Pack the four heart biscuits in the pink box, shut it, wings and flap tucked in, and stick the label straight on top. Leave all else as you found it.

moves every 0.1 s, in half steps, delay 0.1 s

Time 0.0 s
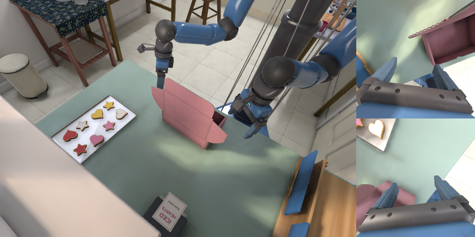C556 R487658403489599491494508600094e560618449 L560639336488599495465500594094e631609377

hold
R500500500498516498500 L500500500498516500500
R500500500495544497500 L500500500494544499500
R500498500493570494500 L500500500493572496500
R502498500489592492500 L500498500489592496500
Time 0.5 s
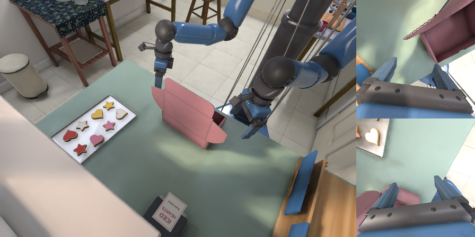C556 R487658403489599491517511598094e560618449 L560639336488599495487503599094e631609377

R500500500488604491500 L500498500487604495500
R500500502488606491470 L502500502487608495500
R502496500488582491500 L502500500489608496500
R503492496487544493500 L500500500489606496500
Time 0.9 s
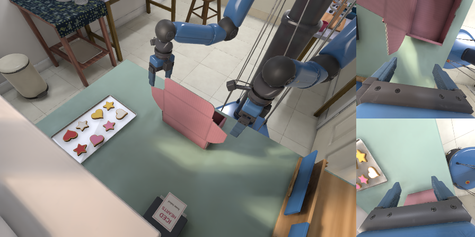C556 R487657403489599490583515554065e560618449 L561639336488599495569512571094e632609378

R504486491483522494500 L500500500487606495500
R505482487475518493500 L500500500487608495500
R507478487471520492500 L500498500487608493500
R505476487471522492500 L500498500487608493460
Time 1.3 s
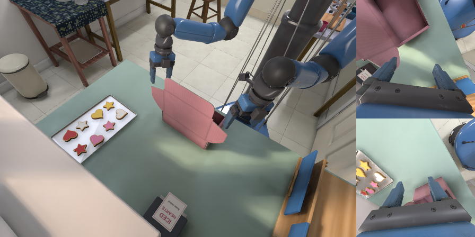C556 R488654401491596475592518536064e562619451 L560639336488599495599511497094e631609377

R505476487471522492500 L511498498488582498460
R505476487469522490500 L528496494487540503460
R505476487469522491500 L549492490482516508500
R504474489471522492500 L567490483477512514500
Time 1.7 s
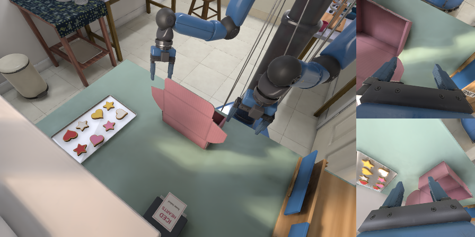C556 R489649398492590457597517518064e564619453 L564639335485599491590510458087e634611379

R506474489471522492500 L579488482474514515470
R504474489471522492500 L581488482472514517500
R502476488471522492500 L579488482472514517500
R502476488471522492500 L578488480472514515500
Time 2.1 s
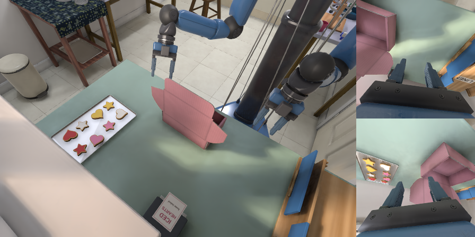C556 R490643395488578438599512495064e569620457 L584636330470591472583511445050e657620391

R502474488471522492500 L578486480472514515500
R502474488471522492500 L579486482472514515500
R502478490475518493500 L579486484472514515500
R501482494481514494500 L579486484472514517500
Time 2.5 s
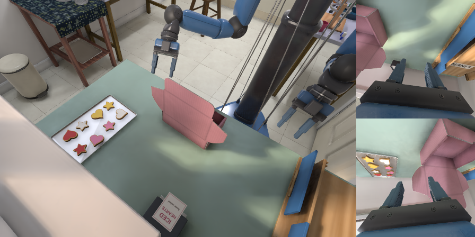C556 R490638393482566427598504479064e574621459 L599633327458581460576508436050e670621401

R501490496488510498500 L579486484472514517500
R498496498494504499500 L579484484472514515500
L566486485477512514500
L550490488481508510500
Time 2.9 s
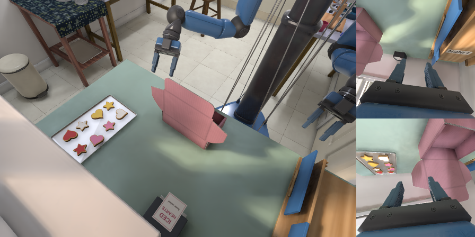C556 R490636392479560423596500473064e577621460 L617630323443566450568503427050e679619420

L528496492489504506500
R500500500 L511500498496502501500
L502500500
hold
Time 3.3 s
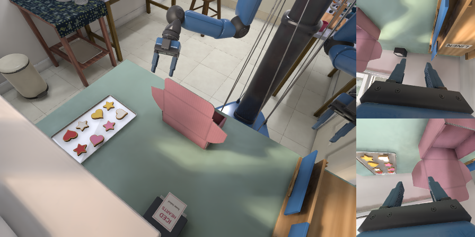C556 R490636392479560423596500474064e577621460 L622629322439560448565500424050e677617427

hold
B502497501
B506489503
B512478505
B517467507
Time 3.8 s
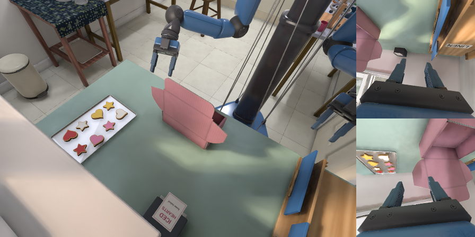C556 R488636391479560423597500474064e574621460 L620629322439560447566501425050e675617427

B522457509
B526451511
B529447512
B529445513
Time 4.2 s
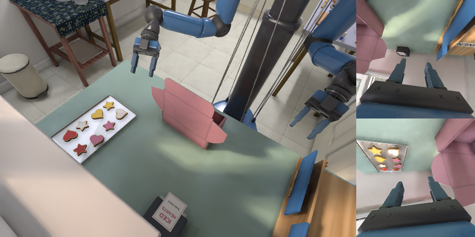C556 R467636389482560422597500477064e554621460 L601629324441560446568500427050e656617430

B529446513
B528449512
B525454511
B521459510
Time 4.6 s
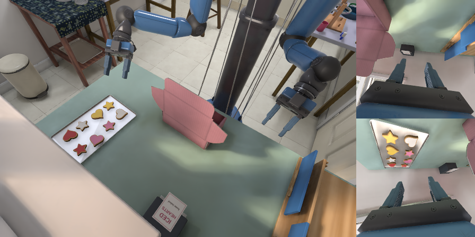C556 R442636385485560421598499481064e527621459 L579629325444560443571500429050e629617433

B517468507
B511479505
B505490503
hold
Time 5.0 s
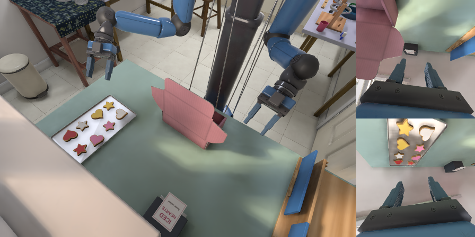C556 R428637382487560421599499483064e509621458 L566629325445560442572500431050e612617435

hold
hold
hold
hold
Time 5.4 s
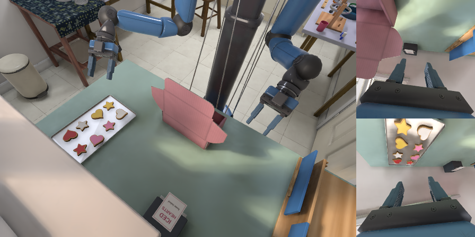C556 R431636382486560421599500483064e510621458 L569629325445560442572500431050e613617435

hold
hold
hold
hold
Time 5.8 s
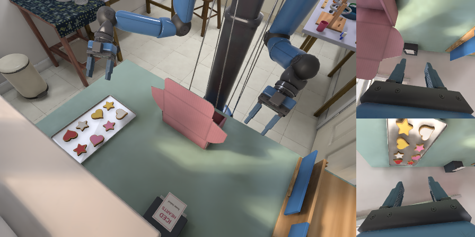C556 R429636383487560421599499483064e509621458 L567629325445560442572500431050e612617435

hold
R500506500 L500504500
R498520500e500518500 L498518500e500518500
R498536500e500536500 L498536500e500536500
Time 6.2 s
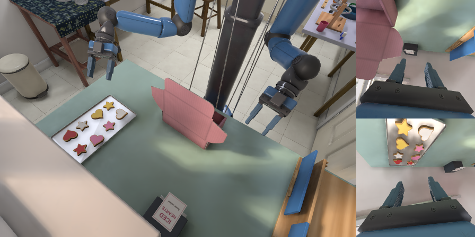C556 R430637382487560421599500483064e509621458 L568630325445560442572500431050e612617435

R500544500e500544500 L500546500e500542502
R500548500e502542500 L502548500e501540504
R500544500e502540500 L502544500e500540502
R502536500e500540500 L500538500e500540500
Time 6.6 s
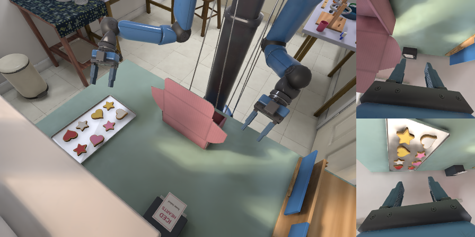C556 R430648382487560421599500483064e510629458 L568640325445560442572500431050e612625435

R500524500e498540500 L500526500e499540496
R500512500e498524500 Le499526496
L500500500
hold
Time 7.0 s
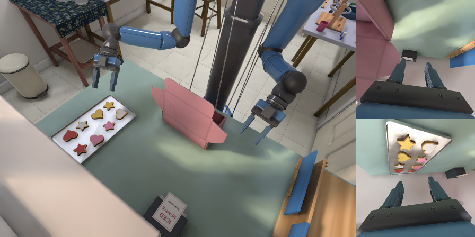C556 R430652382487560421599500483064e509637458 L567644325445560442572500431050e612633435

hold
hold
R499502494502496500500
R498506481504490501500
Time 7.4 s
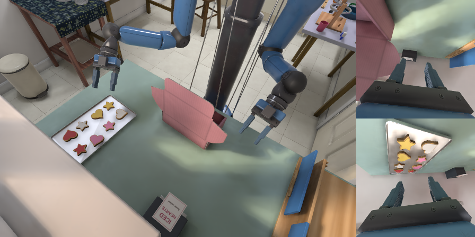C556 R430652382487560421599500483064e509637458 L568644325445560442572500431050e612633435

R498512463506482501500
R497516448508474502500
R496518440510470502500
R495518436512468502500
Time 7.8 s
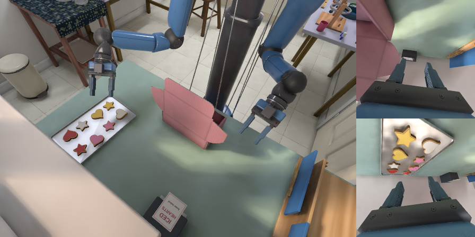C556 R429655373499564423600501499064e501636454 L568644326445560442572500431050e612633435

R495518436511466504500
R495518438509466504500
R497520438510466502500
R497520438512468502500
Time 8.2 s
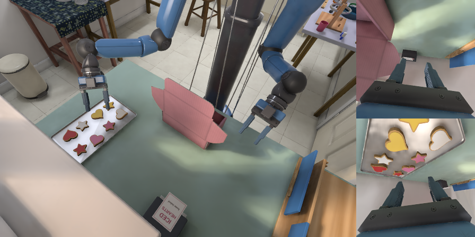C556 R428659359516570431597503525064e487632444 L567645325445560442572500431050e612633435

R494520440511468504500
R494520441511468504500
R495520446512468502500
R498522451510470502500
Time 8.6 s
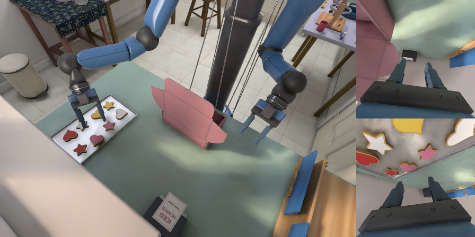C556 R427664345531576443587502549064e474622430 L567645325445560442572500431050e612633435

R500524463507476504500
R501526476505484503500
R503518486504492501500
R503510495
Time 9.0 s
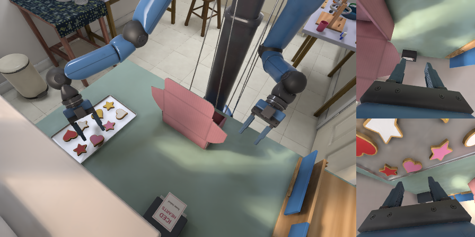C556 R427670337538580453578500563064e464610418 L567645325445560442572500431050e612633435

hold
R500502500
hold
hold
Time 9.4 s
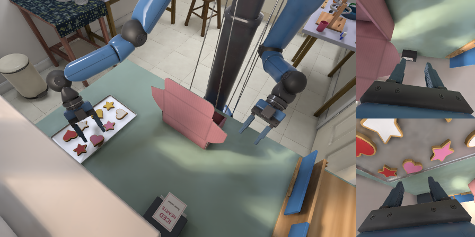C556 R427671337538580453578500563064e464609416 L567645325445560442572500431050e612633435

hold
R502514498
R503528496
R503538496
R503540496500498500497
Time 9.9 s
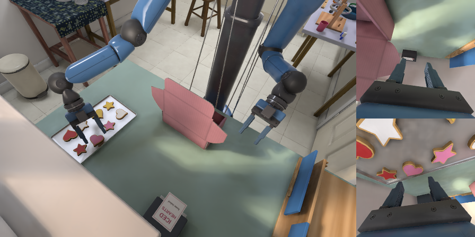C556 R427675336538580453578500563064e462607415 L568645325445560442572500431050e612633435

R502532498
R500518500
R500508500500502502496
R500502500500502502497
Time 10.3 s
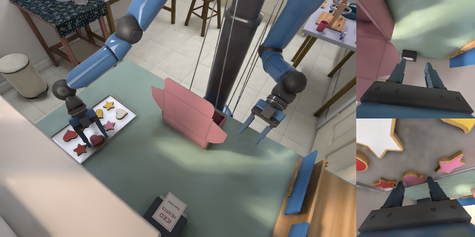C556 R428681336539580454577500564060e461603413 L567645325445560442572500431050e612633435

R502500502500500500500
R500500500500500500497
hold
R500500500500500500497
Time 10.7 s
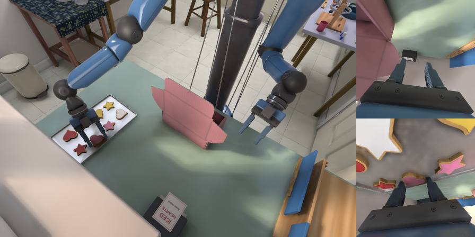C556 R428681336538580453578500563055e461604413 L567645325445560442572500431050e612633435

hold
R500498502500500500497
hold
R500500500
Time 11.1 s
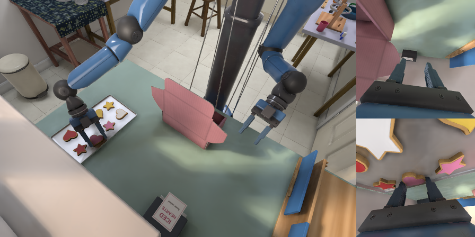C556 R428681336538580453578500563051e461604413 L567645325445560442572500431050e612633435

hold
hold
R502490502
R507480508
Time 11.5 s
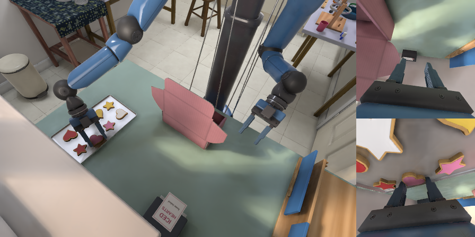C556 R428681336538580453578500563051e461604413 L567645325445560442572500431050e612633435

R516472520500498500500
R528468532
R538466545500498500500
R550470562
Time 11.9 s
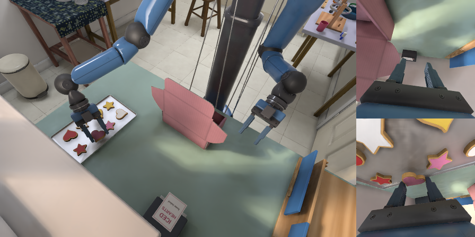C556 R431676340538580454577500564051e468614420 L567645325445560442572500431050e612633435

R560472574500496500500
R567476579
R569478582500496498500
R573480583500496498500
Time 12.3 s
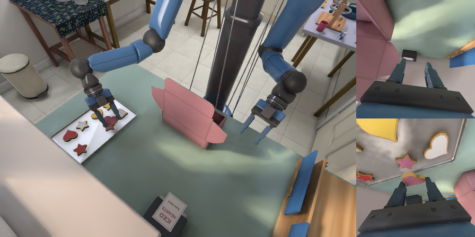C556 R444669355538580454576501565051e482627434 L567645325445560442572500431050e612633435

R573480579500496500500
R576482575500496500500
R579482572500496498500
R584480567500496498500
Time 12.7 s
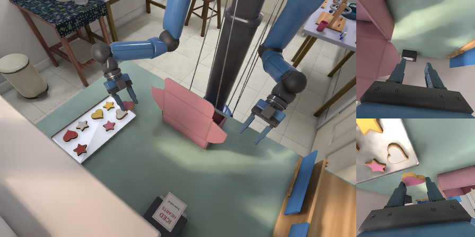C556 R460665373539581455575501567051e498635448 L567645325445560442572500431050e612633435

R590480560500494498500
R597480545500494498500
R601480527500494500500
R603482507500494500500
